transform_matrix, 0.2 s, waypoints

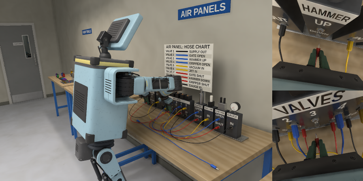R 542 18 914, 37 0 -93, 1 -100 1, 12. L 541 318 913, 38 0 -92, 1 -100 0, 12. Base. Camera -471 -1133 1471, 51 82 -24, 84 -54 -5
right matrix: 0.930 0.011 0.369 0.542 0.012 -1.000 -0.001 0.018 0.369 0.006 -0.930 0.914; gripper: 0.012
left matrix: 0.924 0.007 0.382 0.541 0.005 -1.000 0.005 0.318 0.382 -0.002 -0.924 0.913; gripper: 0.012
base: 0.000 0.000 0.000

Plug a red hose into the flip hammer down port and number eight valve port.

right matrix: 0.929 0.010 0.371 0.545 0.011 -1.000 0.000 0.017 0.371 0.004 -0.929 0.904; gripper: 0.000
left matrix: 0.924 0.006 0.382 0.545 0.005 -1.000 0.004 0.318 0.382 -0.002 -0.924 0.903; gripper: 0.000
